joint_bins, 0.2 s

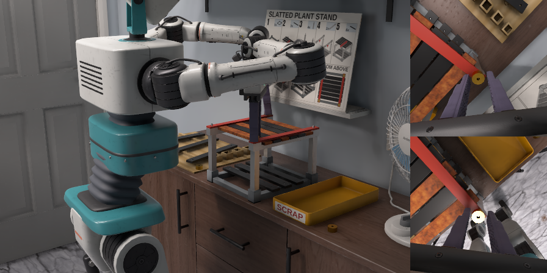R joints 101 37 -91 117 -80 91 -55, 377 -118 208, 0 0 -100, -70 -71 0, 34. L joints 105 19 -105 69 -81 80 13, 602 117 213, 17 1 -99, 56 82 10, 34. Torso joints 387. Base. Camera -528 -1361 642, 49 83 -27, 86 -51 -2

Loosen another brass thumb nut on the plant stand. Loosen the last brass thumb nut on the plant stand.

131 128 124 127 130 125 211 68 125 128 132 127 125 130 42 69 128 128 128 128
